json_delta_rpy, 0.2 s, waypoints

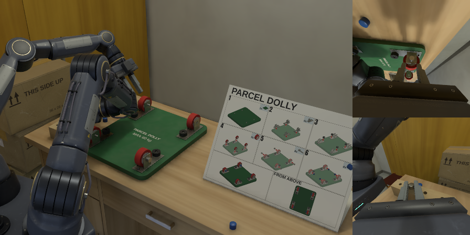R 402 171 816, -55 80 -24, 82 57 0, 14. L 644 56 846, -1 -65 -76, 100 -1 0, 28. Base. Camera -411 -912 1550, 70 52 -50, 59 -81 -2

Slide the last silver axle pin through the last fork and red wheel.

{"right": {"position": {"x": -0.3, "y": 0.4, "z": 11.3}, "rotation": {"roll": 0.0, "pitch": -0.1, "yaw": 0.0}, "grip": 0.00}, "left": {"position": {"x": 0.0, "y": -0.1, "z": 0.0}, "rotation": {"roll": 0.1, "pitch": 0.0, "yaw": 0.0}}}
